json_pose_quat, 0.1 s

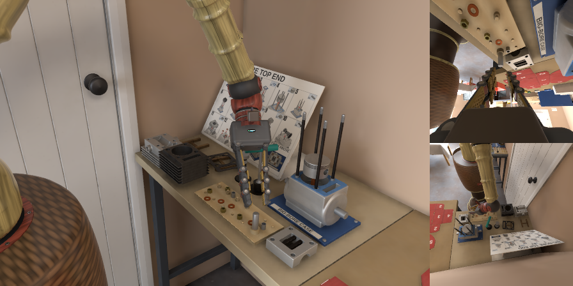R 530 -178 102, -52 -48 -71, 68 -74 0, 27. Base. Camera -58 -507 562, 71 54 -44, 61 -79 0
{"arm": {"position": [0.530, -0.178, 0.102], "rotation": [0.140, 0.861, 0.335, -0.355], "gripper": 0.027}, "base": [0.000, 0.000, 0.000]}

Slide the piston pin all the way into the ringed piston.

{"arm": {"position": [0.528, -0.178, 0.095]}}
